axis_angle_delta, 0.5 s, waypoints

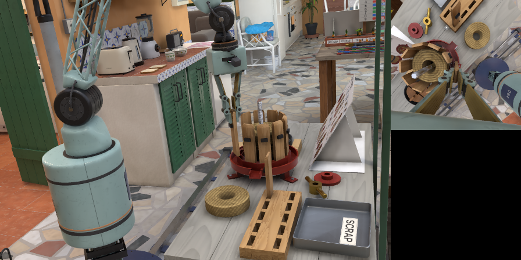R 531 -225 248, 1 0 -100, -100 9 -1, 11. Base. Camera 13 -1497 690, 27 91 -33, 94 -32 -13

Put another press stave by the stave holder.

position: -5.8 -9.2 0.5; rotation: 0.22 -0.21 -0.95 12.6; gripper: 0.0
base: 0.0 0.0 0.0
